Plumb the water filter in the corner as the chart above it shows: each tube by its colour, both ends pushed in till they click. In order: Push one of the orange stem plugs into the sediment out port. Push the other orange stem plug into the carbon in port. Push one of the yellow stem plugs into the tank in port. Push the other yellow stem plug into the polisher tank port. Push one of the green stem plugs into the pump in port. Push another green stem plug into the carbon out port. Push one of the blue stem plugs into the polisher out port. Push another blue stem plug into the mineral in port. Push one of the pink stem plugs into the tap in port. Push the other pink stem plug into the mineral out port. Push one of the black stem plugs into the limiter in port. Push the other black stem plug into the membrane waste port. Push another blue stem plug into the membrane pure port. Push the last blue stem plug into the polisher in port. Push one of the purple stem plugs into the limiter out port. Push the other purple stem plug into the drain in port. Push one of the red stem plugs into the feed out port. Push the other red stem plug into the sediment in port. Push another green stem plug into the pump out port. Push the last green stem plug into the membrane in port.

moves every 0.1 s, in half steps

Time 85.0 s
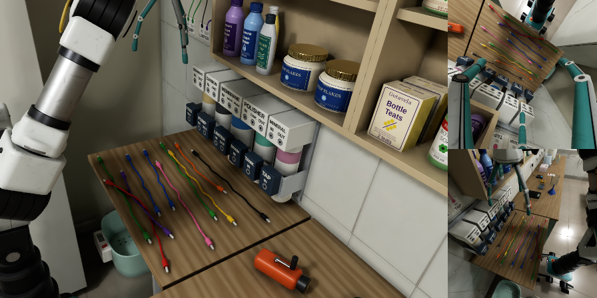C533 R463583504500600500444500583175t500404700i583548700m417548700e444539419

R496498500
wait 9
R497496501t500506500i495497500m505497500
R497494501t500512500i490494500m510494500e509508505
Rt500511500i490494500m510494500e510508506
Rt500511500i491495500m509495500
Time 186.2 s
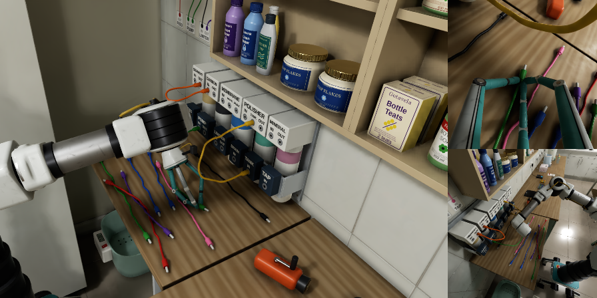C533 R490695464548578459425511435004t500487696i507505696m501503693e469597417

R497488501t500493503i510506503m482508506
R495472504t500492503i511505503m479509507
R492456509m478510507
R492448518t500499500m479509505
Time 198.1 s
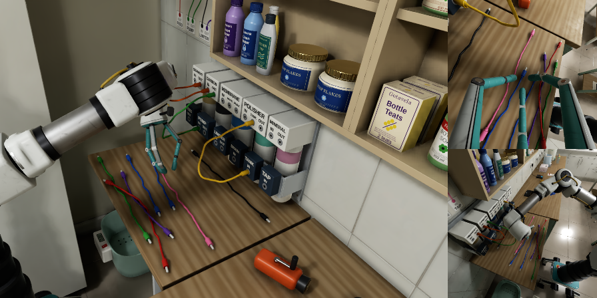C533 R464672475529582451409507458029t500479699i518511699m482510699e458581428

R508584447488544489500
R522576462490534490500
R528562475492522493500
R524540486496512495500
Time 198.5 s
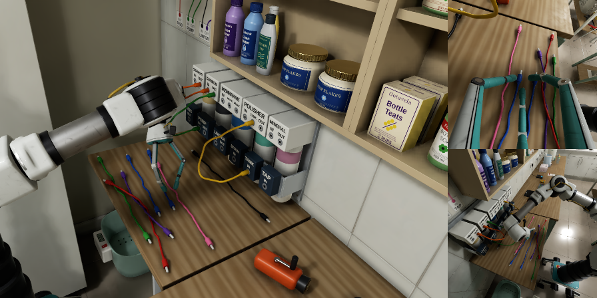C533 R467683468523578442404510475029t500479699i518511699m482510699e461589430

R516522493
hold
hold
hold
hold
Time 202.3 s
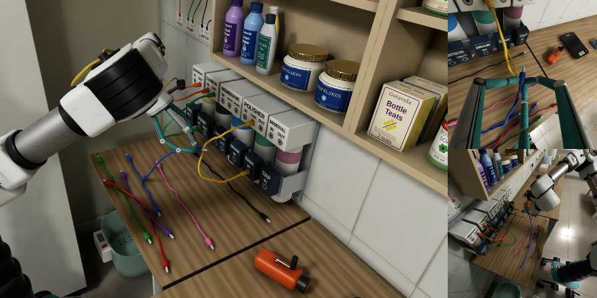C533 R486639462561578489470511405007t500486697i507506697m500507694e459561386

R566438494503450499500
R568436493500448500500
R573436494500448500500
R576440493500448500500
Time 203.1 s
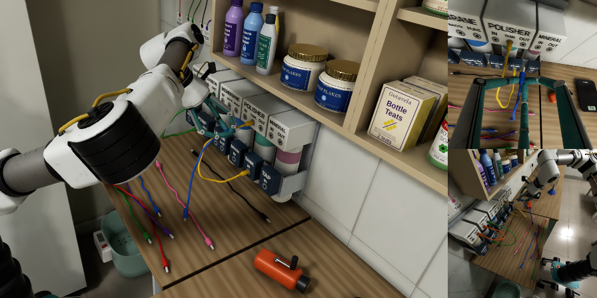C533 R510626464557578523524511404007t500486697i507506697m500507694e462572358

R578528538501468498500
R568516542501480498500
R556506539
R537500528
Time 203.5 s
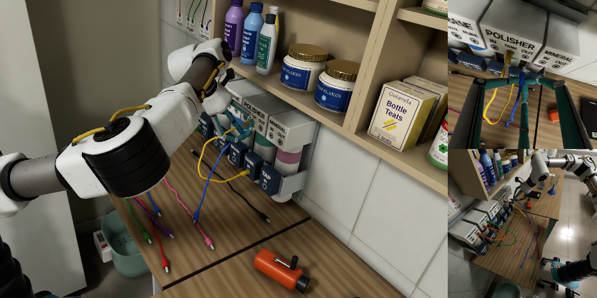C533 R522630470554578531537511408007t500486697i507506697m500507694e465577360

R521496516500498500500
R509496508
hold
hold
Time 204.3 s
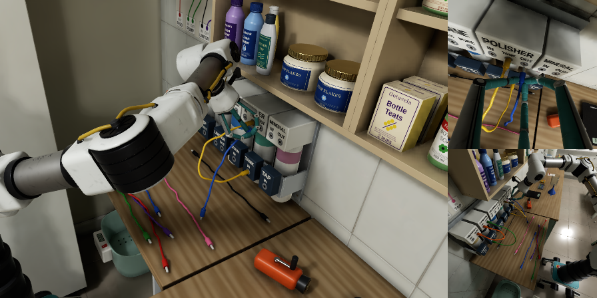C533 R525630472553578532538511408007t500486697i507506697m500507694e466578363

hold
R498498508500506500500
R499498513500510500500
R504498516
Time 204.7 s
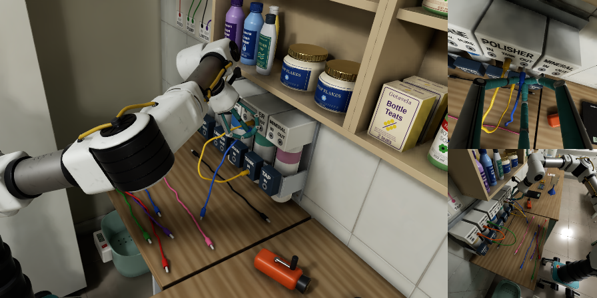C533 R525630473554578531536512407007t500486697i507506697m500507694e466577364

R507498516
R509498512
R508496509
R506496506
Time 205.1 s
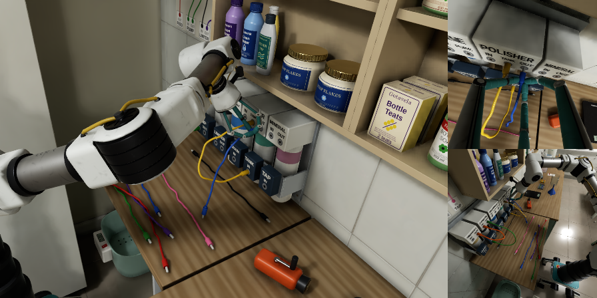C533 R527630475554579529534511407007t500486697i507507697m499507694e467577367

hold
Rt500525491i473482485m520482489
Rt500529489i469480482m524480486
Rt500532487i466477479m527478483
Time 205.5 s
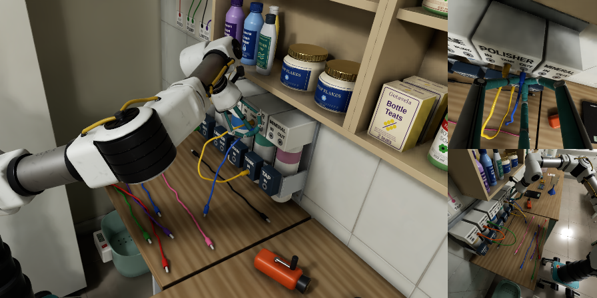C533 R527630475554579529534511407007t500487697i507507697m499507694e467577367

Ri465477479
R501498503m528477483
R502498504
R507498508
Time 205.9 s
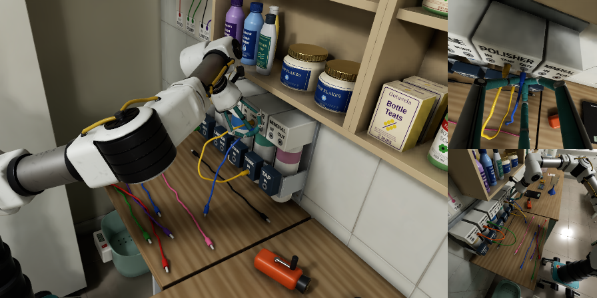C533 R527630475554579529534511407007t500487697i506507697m499507694e467577367

R512498511
R517498514
R519498515
R523498516501500498500
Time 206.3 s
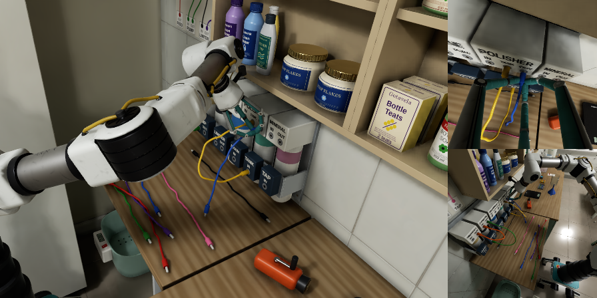C533 R529630476554579529534511407007t500487697i506507697m499508694e467577369

R525498517
R523500516
R516500509
R507502504e499498495
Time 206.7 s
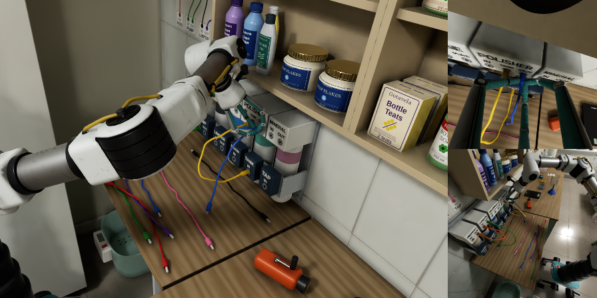C533 R530629477554579529534511407007t500488697i505508697m498508694e468577371

R498502499
R493502496
R493500496
R492500498
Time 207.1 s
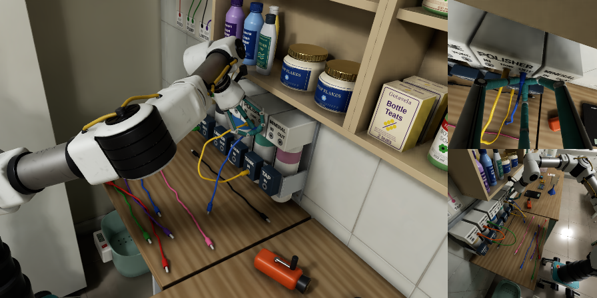C533 R529630476555578530534512407007t500487697i506507697m500507694e467576369

hold
hold
hold
Rt500529488i468479481m524480485
R494496499t500515495i484488492m509489495
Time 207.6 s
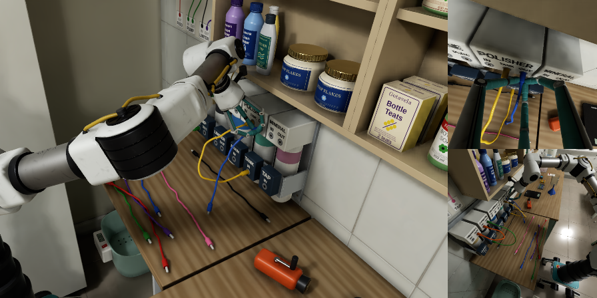C533 R529630476555578530534512407007t500487697i507507697m500507695e467576369

R493494496t500498501i504499500m489500503
R488492493t500495502i509502502m485503505
R476478486t500489502i515506502m477506505
R462462478502502501500t500487501i515507502m479507503
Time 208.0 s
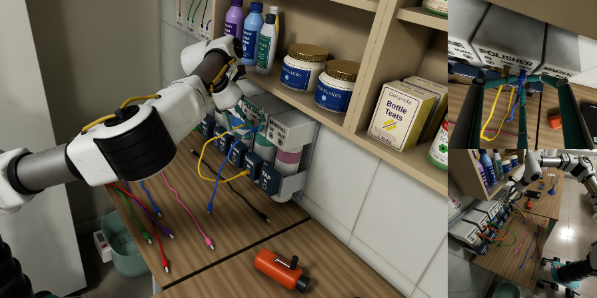C533 R527628475555578529534511407032t500477700i519511700m480511700e467576368

R446454466505510507500t500492500i508504500m491504500
R433456457509520517500t500499500i501501500m500501500
R433474452512528523500
R439496453515534527500m502499500
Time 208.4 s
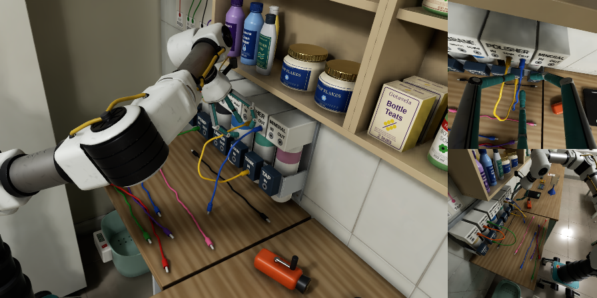C533 R518623468551581528523519404041t500473700i523513700m477514700e464574362

R450520455515536530500e495510465
R459538458514538531500
R465548461514540531500
R468552463513540530500
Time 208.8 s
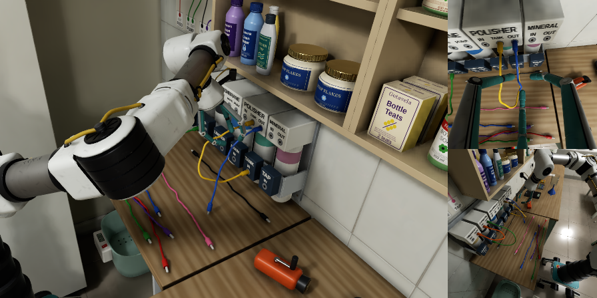C533 R511629461543586526499529404040t500473700i523513700m477513700e464576357

R470552464511540529500
R470550464511540529500
R471548467509542528500
R472548468509542528500
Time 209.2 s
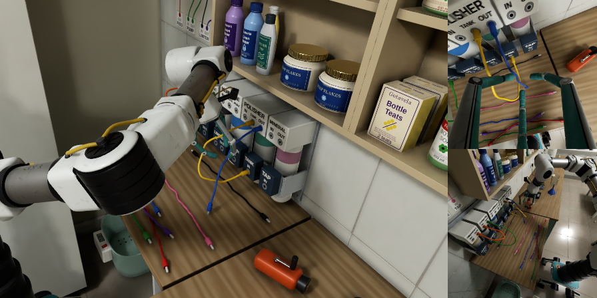C533 R506638456535591522473533409040t500473700i523513700m477513700e464579353

R472548468507542527500
R475548467506542526500
R473546466506542526500e501520482
R472546468503544527500
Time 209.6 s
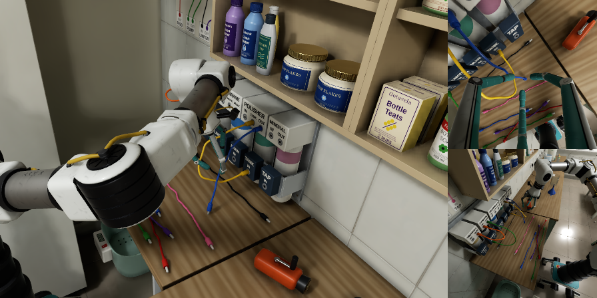C533 R502646450526595519448530420040t500473700i523513700m477513700e465583350

R472546468503544527500
R472548468501544526500
R474548469502544524500
R475548472500544523500
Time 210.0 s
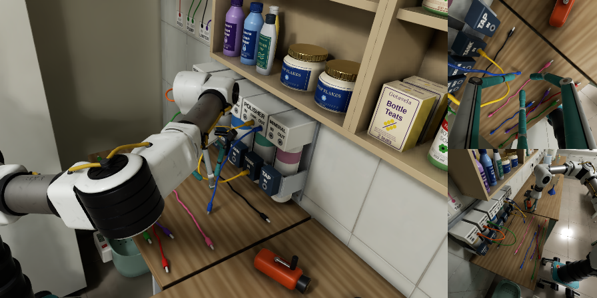C533 R497654445516597515427522435040t500473700i523513700m477513700e465586348

R478550474500544523500
R482552478498544524500
R487554486496546523500
R493554496496546523500e512514516
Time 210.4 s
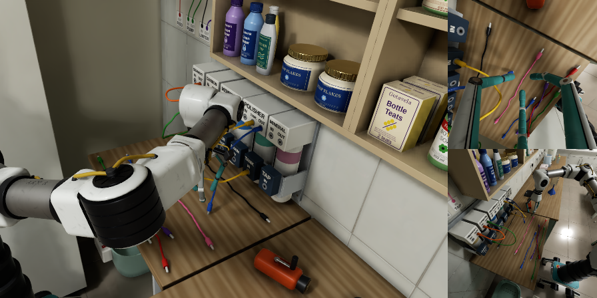C533 R495663441507599512411512455040t500473700i523513700m477513700e466589347

R500558507494546522500e515510530
R508562518494544522500
R519566532492544521500
R527568541493542519500
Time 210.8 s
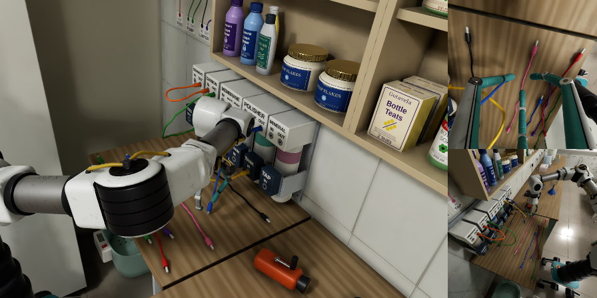C533 R496673444497600508402499478040t500473700i523513700m477513700e469591353

R529562542494532515500
R525552537495522509500
R516536528
R509520517
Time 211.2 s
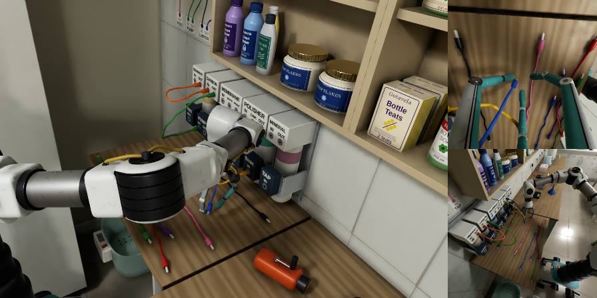C533 R500681449492600506401493490040t500473700i523513700m477513700e472594363

R502508508
hold
hold
R497498501
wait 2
R497500512501500498500t500502500i499499500m502499500
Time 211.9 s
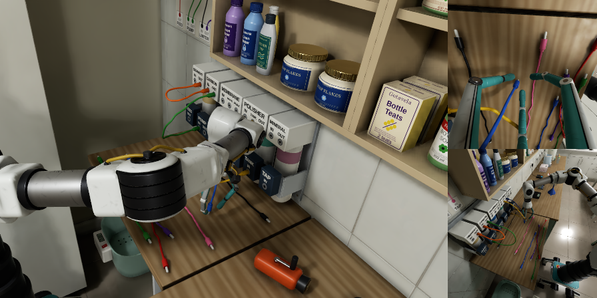C533 R500682450492600506401493491040t500474700i523513700m477513700e473594364

R495502525502500497500t500510497i488493496m512493496
R497502533t500503500i498499500m502499500
R500502532t500507498i492496498m508495498
R502500524t500497501i504502502m496502502
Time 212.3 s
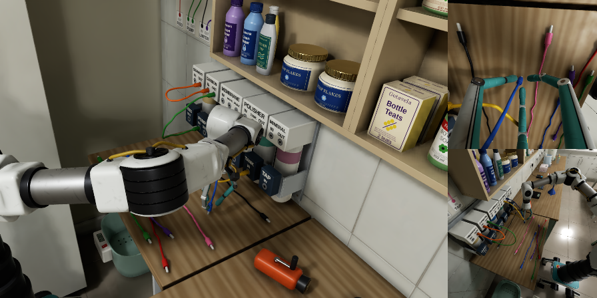C533 R500683455494600507401494491022t500482698i515509698m485509698e473594367

R500500516
R499498509
hold
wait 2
R499506506
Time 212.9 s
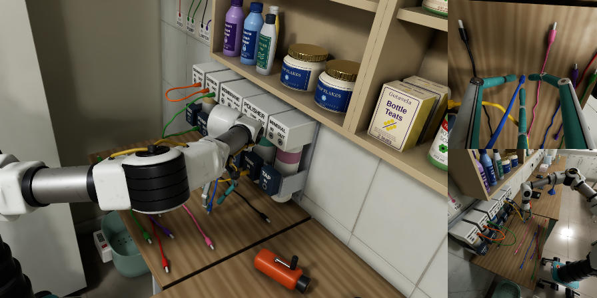C533 R501683456494600507401494491032t500477699i519511700m481511700e474595369

R500514512t500502500i498499500m502499500
R499516513t500503500i495497499m505497499
Rt500509498i487493496m513492496
Rt500502499i497499499m503498499
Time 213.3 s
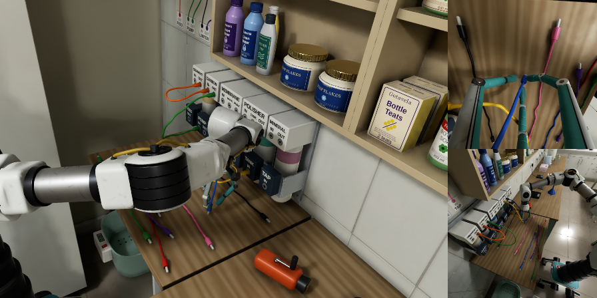C533 R501685458494600507401494491019t500482699i513507698m487508698e474596371

Rt500498501i504503502m496502502
Rt500499501i505503502m498501502
Rt500503501i502501501m503499501
Rt500504500m505498500
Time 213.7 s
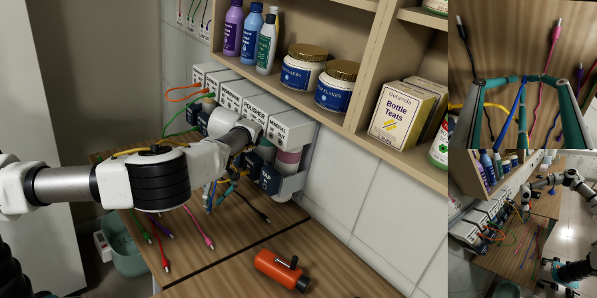C533 R501685458494600507401494491021t500483699i516509699m487507699e474596371

Rt500504500m504497500
Rt500505500m504497500
Rm504497500
Rt500504500m504497500
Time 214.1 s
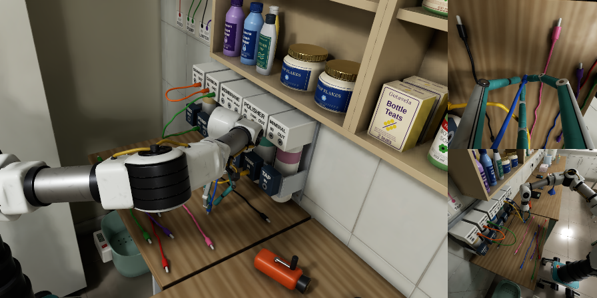C533 R501685458494600507401494491013t500489699i516509699m493504700e474596371

Rt500505500m505497500
Rm505498500
Rt500505500m500501500
Rt500505500
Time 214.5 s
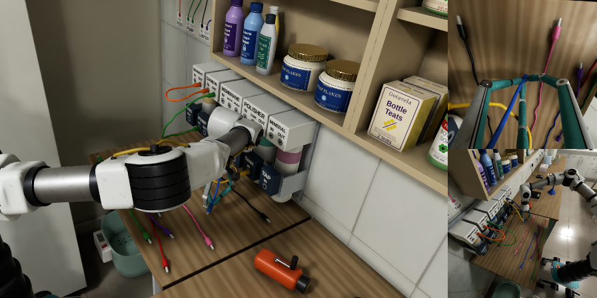C533 R501685458494600507401494491007t500494700i516510700m496503700e474596371

Rt500501500i498499500m503498499
Rt500507496i489493496m512492495
Rt500507497
Ri491494497
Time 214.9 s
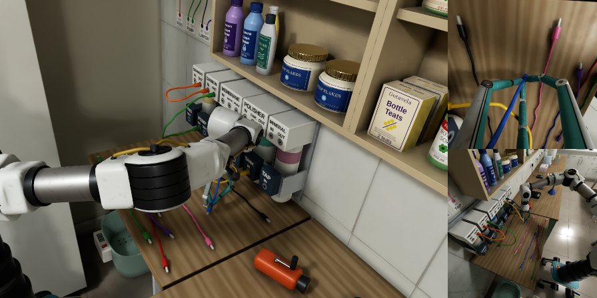C533 R501685458494600507401494491003t500495699i513508698m498502699e474596371

Ri492495498m510493496
Rt500509497i490494497m512492495
Rt500510496i489494496m513491494
Rt500511496i488493496m514490493
Rt500512495i486492495m516490492
Rt500513495i485491495m517489492
Rt500510495i488493495m513491493
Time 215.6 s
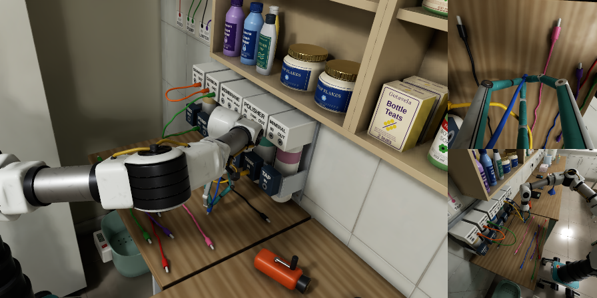C533 R501685458494600507401494491003t500495699i513508698m498503699e474596371

Rt500495498i498499498m498500497
Rt500480501i510506501m481510500
Rt500475501i515509502m475514501
Ri514508502
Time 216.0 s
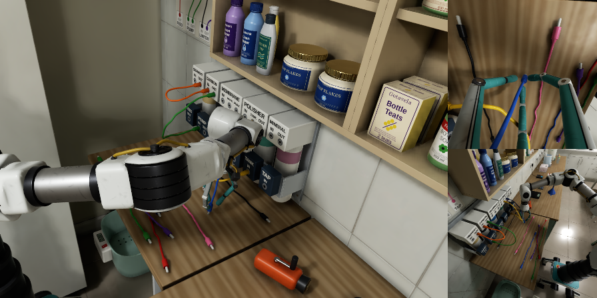C533 R501686458494600507401494491035t500475700i522513699m482511699e474596371

Rt500493500i506503500
hold
hold
hold
hold
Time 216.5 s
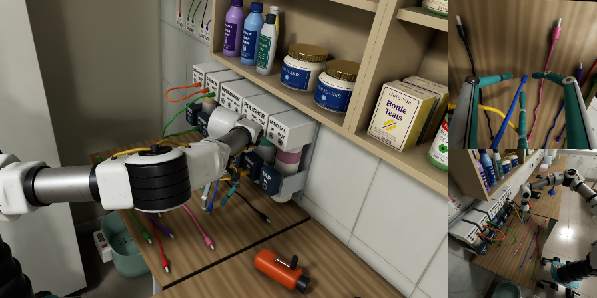C533 R501685458494600507401494491050t500468700i527516699m473516699e474596371

R497482498
R497472494t500503500i498499500m502498500
R493470480t500505500i496498500m504497500
R490480464
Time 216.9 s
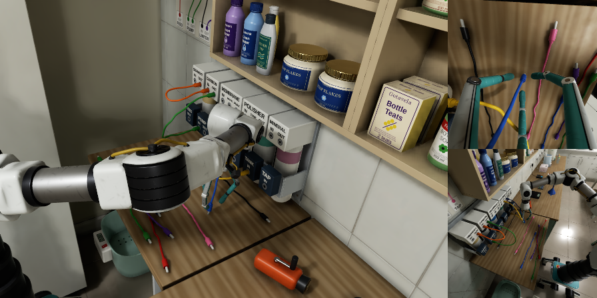C533 R501682456494600507401495491043t500472699i525514699m476514699e474595369

R492492458t500503499i496498499m504498499e492496461
R497496461t500510498i489494497m512494497
R499498474t500500501i500500501m500501500
R500500484t500497501m496502501
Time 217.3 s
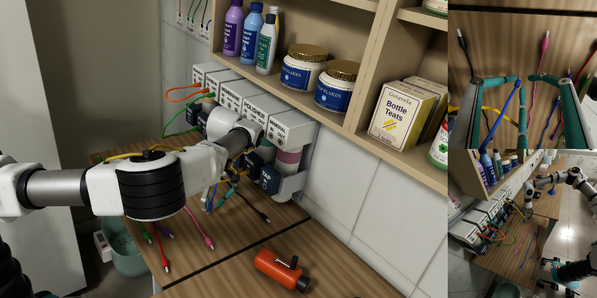C533 R501682451494600507401495491033t500476699i520512699m481511698e473594364

R501500491
Ri501501500
hold
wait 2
R495498513i499499500
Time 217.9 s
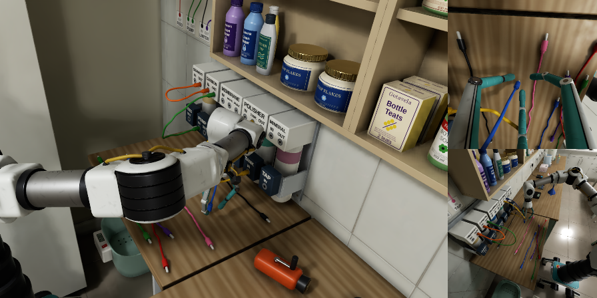C533 R501682450494600507401494491040t500474699i522513700m477513699e472594363

R492500526498500499500t500506499i493495498m507496499
R494502534t500502500i498499500m501500500
R497504533t500503499i496498499m504498499
R499502525t500510497i487493496m512493496
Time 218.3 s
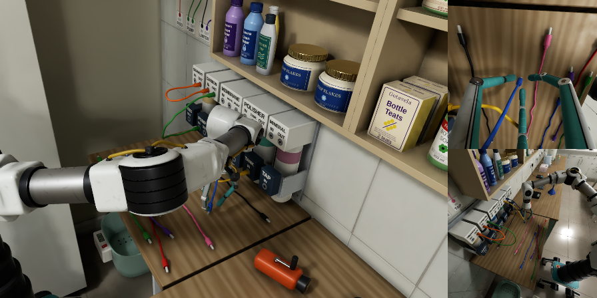C533 R501683454494600506401495491032t500477699i519511699m481511699e473594367

R500500516t500502500i497498500m503498500
Rt500506499i493496498m507496498
Rt500494502i509505503m492504503
hold
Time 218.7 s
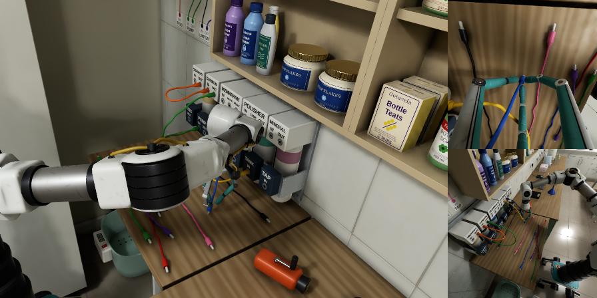C533 R501683456494600506401495491017t500483698i512507697m488507697e474594369

hold
hold
hold
R498506508
R497514512t500502500i498499500m502499500
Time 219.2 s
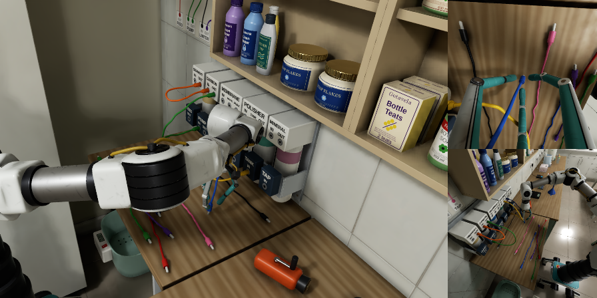C533 R501683456494600506401495491032t500478699i519511700m481511699e474594369

R499516513t500503500i495497499m505498499
R498510508t500510497i487493496m513493496
Rt500502499i497498499m503498499
Rt500497501i504502501m495502501
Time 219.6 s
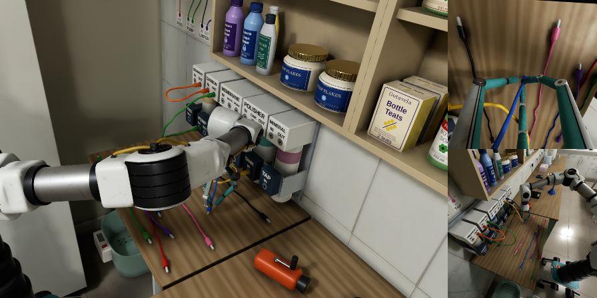C533 R501685457494600506401495491013t500485697i510506697m490506697e474595371

Rt500498502i503501502m497501502
Rt500502501i498499501m501499501
Rt500504501
Rt500505500i496498500m503498500
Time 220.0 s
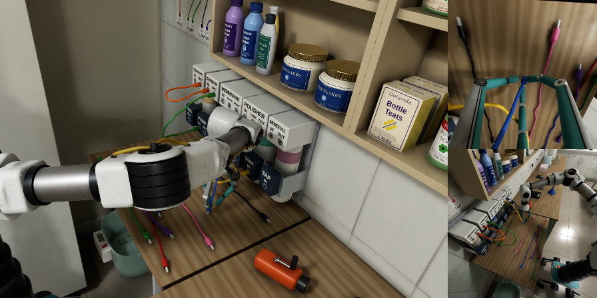C533 R501685457494600506401495491017t500484700i512507699m487507699e474595371

Rt500505500i496498501m503498501
Rt500506500m503498501
Rt500505500i501500500m500501500
Rt500505500i501501499m500501499
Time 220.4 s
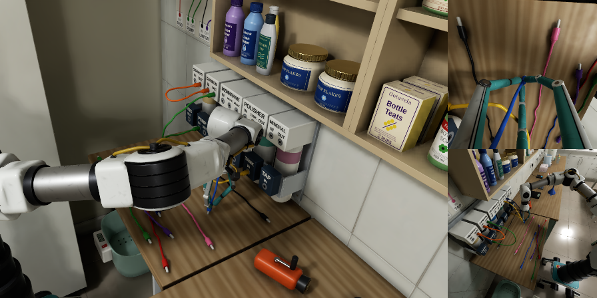C533 R501685457494600506401495491009t500491700i510505700m489506700e474595371

Rt500506500
Rt500501500i499500500m501499500
Rt500506497i489494497m511494497
Rt500506497
